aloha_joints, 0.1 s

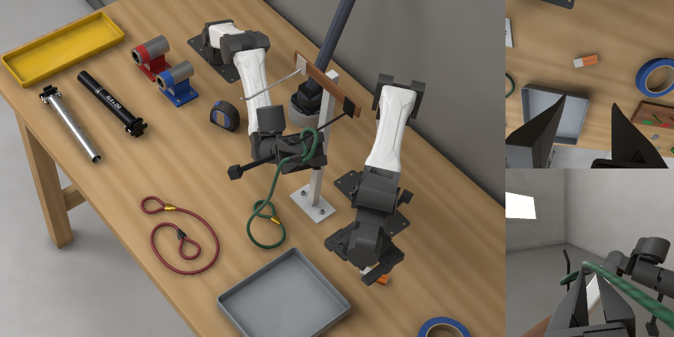R joints 66 55 65 -75 74 -91, 316 302 362, 1 73 68, 29 65 -70, 18. L joints -37 -2 102 77 91 -35, 232 466 139, 2 4 -100, -3 100 4, 75. Camera 1035 1000 1597, -40 -47 -79, -78 62 3
[-0.646, -0.032, 1.784, 1.351, 1.590, -0.614, 1.00, 1.160, 0.959, 1.141, -1.314, 1.285, -1.584, 0.24]

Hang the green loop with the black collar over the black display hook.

[-0.646, -0.032, 1.784, 1.351, 1.590, -0.614, 1.00, 1.160, 0.959, 1.141, -1.314, 1.280, -1.583, 0.51]
